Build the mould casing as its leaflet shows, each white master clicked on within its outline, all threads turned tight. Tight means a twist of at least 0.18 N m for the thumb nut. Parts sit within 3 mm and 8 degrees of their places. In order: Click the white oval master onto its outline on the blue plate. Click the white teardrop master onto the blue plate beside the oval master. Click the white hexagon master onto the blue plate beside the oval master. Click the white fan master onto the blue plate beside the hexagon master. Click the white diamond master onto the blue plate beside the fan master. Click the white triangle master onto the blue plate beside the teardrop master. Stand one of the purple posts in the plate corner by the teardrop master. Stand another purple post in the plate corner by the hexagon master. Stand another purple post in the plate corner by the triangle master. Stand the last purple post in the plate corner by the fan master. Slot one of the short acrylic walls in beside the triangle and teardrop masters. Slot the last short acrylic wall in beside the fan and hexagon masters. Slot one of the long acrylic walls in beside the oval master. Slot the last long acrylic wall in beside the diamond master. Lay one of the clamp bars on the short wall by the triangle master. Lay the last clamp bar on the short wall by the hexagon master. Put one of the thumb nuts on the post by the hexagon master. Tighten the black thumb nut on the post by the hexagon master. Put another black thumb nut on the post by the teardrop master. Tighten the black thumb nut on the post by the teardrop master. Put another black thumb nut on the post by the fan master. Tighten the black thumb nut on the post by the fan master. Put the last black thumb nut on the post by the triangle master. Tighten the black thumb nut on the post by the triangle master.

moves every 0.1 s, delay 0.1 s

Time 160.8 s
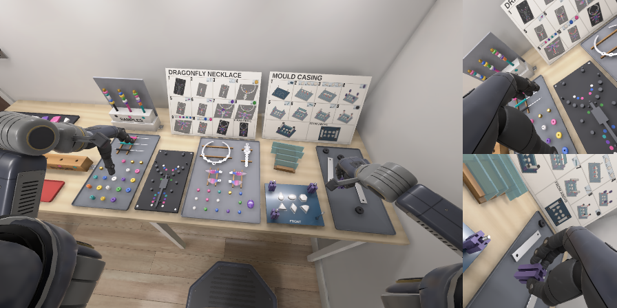C554 R598639324530595501499499600017t516529624i524562625m506561625r490543556l478542551e626582231 L417610328500600499492499400096t515512623i521394624m504394625r487393622l472396602e391607246

R461490456
R464493460
R470497466e496508499
R479500475
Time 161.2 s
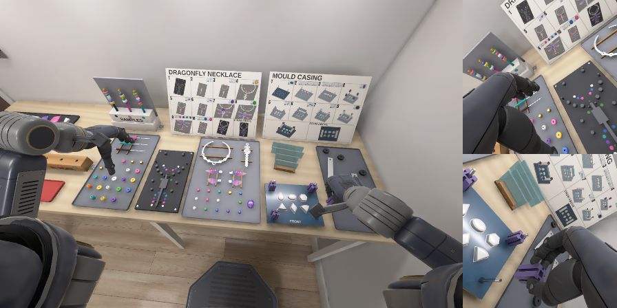C554 R580634303530595501499500600017t516529624i524562625m506561625r490543556l478542551e624585225 L417610328500600499492499400096t515512623i521394624m504394625r487393622l472396602e391607246

R490501488
R498501496499501500500
R500500499
hold
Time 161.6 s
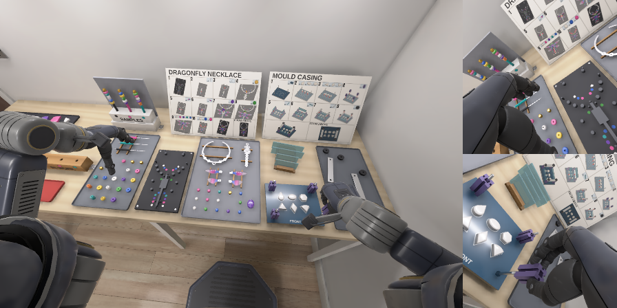C554 R576635298530595499499501600017t516529624i524562625m506561625r490543556l478542551e624587224 L417610328500600499492499400096t515512623i521394624m504394625r487393622l472396602e391606246

hold
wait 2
R501501499
R501502499
hold
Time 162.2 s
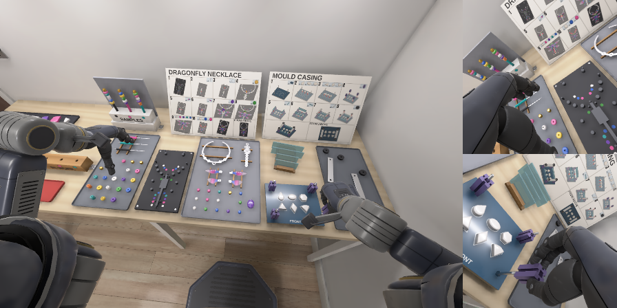C554 R576635299530595499499501600017t516529624i524562625m506561625r490543556l478542551e624587225 L417610328500600499492499400096t515512623i521394624m504394625r487393622l472396602e391607246

hold
hold
R498504500500499498500
R497510500501499497500
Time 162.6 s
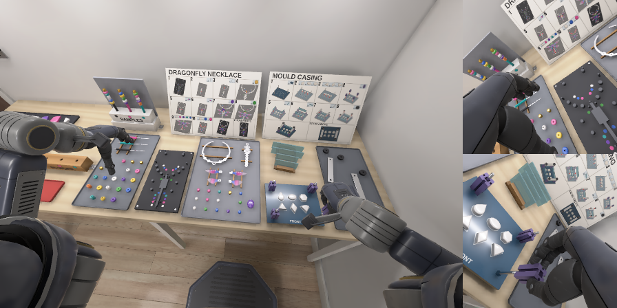C554 R576635299530595499499501600017t516529624i524562625m506561625r490543556l478542551e623587225 L417610328500600499492499400096t515512623i521394624m504394625r487393622l472396602e391607246

R498519500
R500526500
R500529499
R500529499
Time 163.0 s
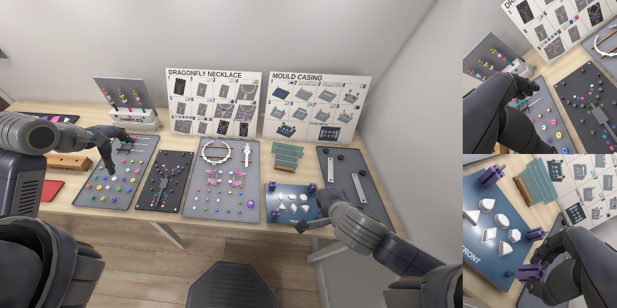C554 R575645299533594500499500600017t516529624i524562625m506561625r490543556l478542551e622591225 L417610328500600499492499400096t515512623i521394624m504394625r487393622l472396602e391606246

R500523499t500514496
R500515499
hold
R500501499
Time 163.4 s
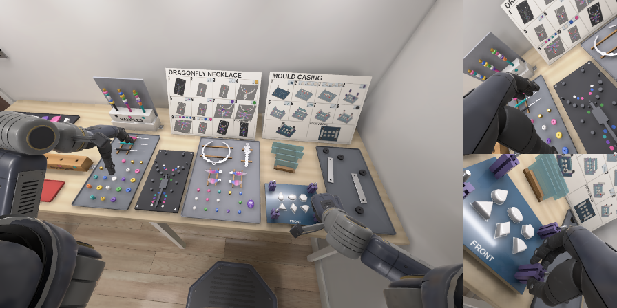C554 R575653299533594500499500600017t516529624i524562625m506561625r490543556l478542551e621594224 L417610328500600499492499400096t515512623i521394624m504394625r487393622l472396602e391607246

hold
hold
Rt500507498i499497499m500497498
Rt501500500i500499500m500499500
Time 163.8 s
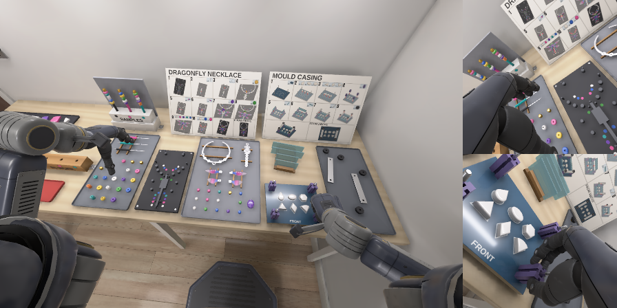C554 R575654299533594500499500600017t515529624i524562625m506561626r490543556l478542551e620594224 L417610328500600499492499400096t515512623i521394624m504394625r487393622l472396602e391607246

Rt500498500i500502500m500501500
Rt500497500i500503500m500503500
Rt500497500i500504500m500504500
Rt500497500i500504500m500504500
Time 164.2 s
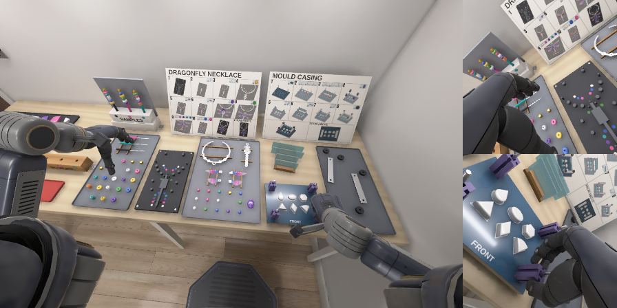C554 R575654299533594500499500600023t515527624i524565625m506563625r490543556l478542551e621594224 L417610328500600499492499400096t515512623i521394624m504394625r487393622l472396602e391607246

R500500499t500499500i500503500m500505500r500498502l500499502
Rr500497504l501498503
R500494499r500498506l501498506
R500483499l500499503
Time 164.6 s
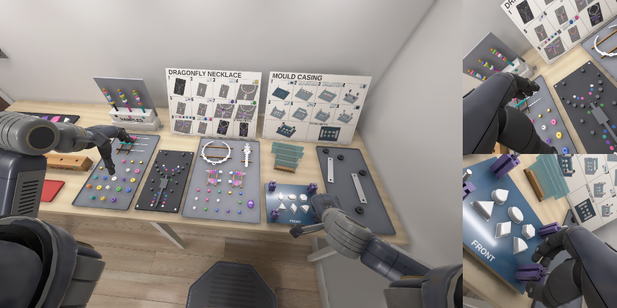C554 R575654299533594500499500600029t515525624i524568625m506569626r490541559l478540553e620594224 L417610328500600499492499400096t515512623i521394624m504394625r487393622l472396602e391607246

R499475502t500505500i499495500m500494500r500500506l500499505
R498472507500501501500t500504500
R495477517501502503500t500504500i500495500m500494500e501504521
R491486531502504505500t500503500i500495500m500495500e496513532
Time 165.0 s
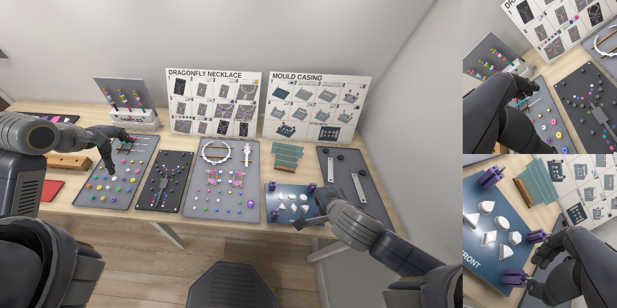C554 R574643302532595500500500600021t516528624i523564625m506564626r490540565l478539559e621593226 L417610328500600500492500400096t515512623i521394624m504394625r487393622l472396602e391607246

R488496541502506507500t499503500e490521538
R486503546502506508500t499503500e486523539
R485506549503506509500t500499500e483521538
R485507551504507509500t500504499i500497499m500497499r500500499e482517537
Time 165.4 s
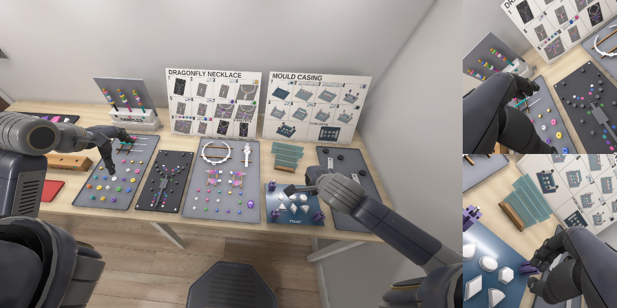C554 R568642320521598500508498600013t515532624i524560625m506560626r490540566l478539559e618600242 L417610328500600499492499400096t515512623i521394624m504394625r487393622l472396602e391607246

R485508552504507509500t500502500i501500500m500500499r500500501e481513537
R485508551505507509500t500503499i500499499m500499499r500499500e481510535
R486507548505506508500t501506499i499497499m500498499r500500498l501501498
R488506542504505507500t501509498i499495499m500496499r500500497
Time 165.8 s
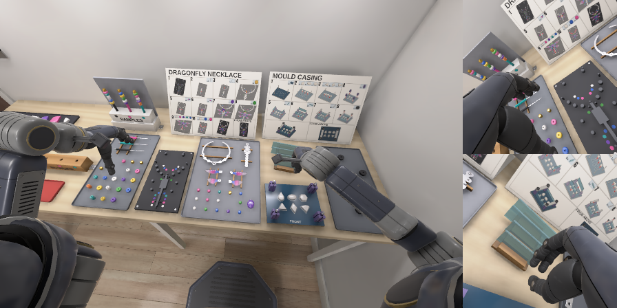C554 R561646343507600503519495598010t515534623i524558625m506559625r490540566l478539559e609606258 L417610328500600499492500400096t515512623i521394624m504394625r487393622l472396602e391607246

R493504529504504504500t501508498i499496499r500500497l501501497
R498501512503502502500t499496501i501504501m500503501r500500502l500500502
Rt499493502r500500502l500500502
hold
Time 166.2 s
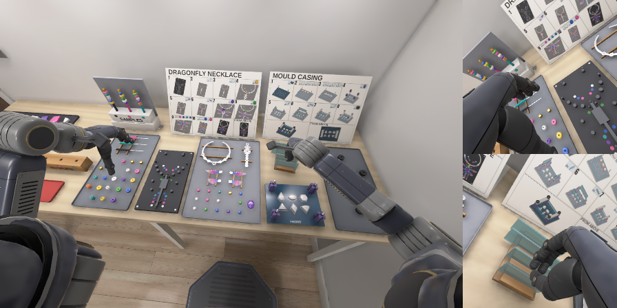C554 R557647354502600506524493597003t516539623i523557624m506557624r490540564l479540558e604608266 L417610328500600499492499400096t515512623i521394624m504394625r487393622l472396602e391606245

Rr500500501l500499501
hold
hold
R501500500
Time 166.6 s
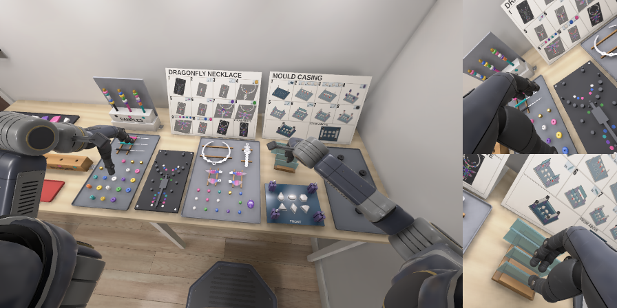C554 R558647354502600507524493597011t515534624i524560625m506559625r490540566l479539560e604608266 L417610328500600499492499400096t515512623i521394624m504394625r487393622l472396602e391607246

hold
hold
R501506499
R501514498
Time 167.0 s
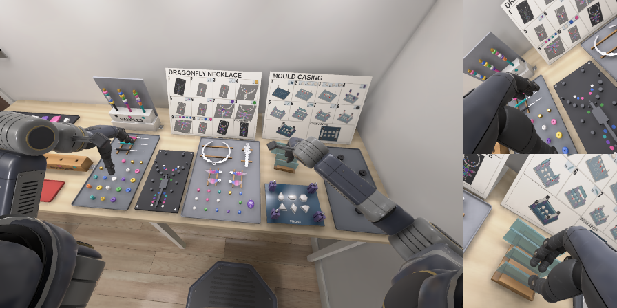C554 R558647354502600507524493597011t515534624i524560625m506559625r490540566l479539560e604608266 L417610328500600499492499400096t515512623i521394624m504394625r487393622l472396602e391607246

R501516498e499503497
R501513499
R501506499
hold
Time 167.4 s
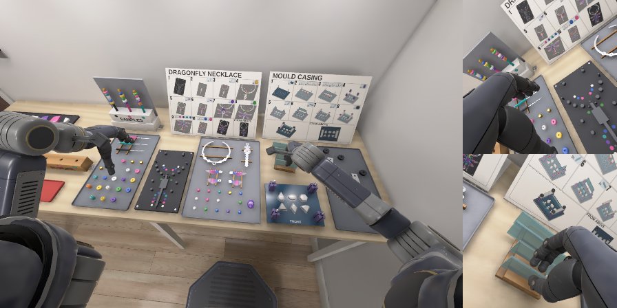C554 R558654354502600507524493597011t515534624i524560625m506560625r490540566l479539560e603609265 L417610328500600499492499400096t515512623i521394624m504394625r487393622l472396602e391606246

hold
R500500499t500503500i500496500m500496500
Rt500504500
Rt500504500i500495500m500495500
